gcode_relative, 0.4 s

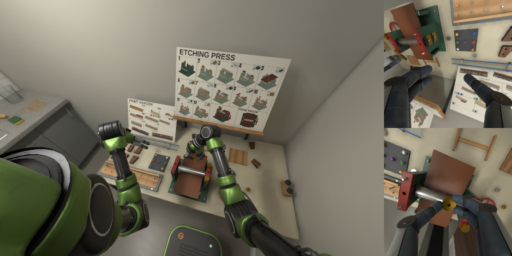R 490 105 1100, 3 0 -100, 44 -90 1, 16, tips 0 -17 144, 12 16 145, -12 16 146. L 457 400 1174, 32 -40 -86, 24 91 -33, 60, tips 0 39 145, 12 -38 146, -12 -37 146. Base. Camera 108 21 1833, 62 17 -77, 26 -97 0

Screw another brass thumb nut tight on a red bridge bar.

T1 G91 G1 X-1.1 Y49.1 Z3.2 A-0.1 B0.6 C14.5 S1.1
T2 G91 G1 X0.1 Y0.6 Z-0.3 A0.0 B0.0 C0.0 S59.8
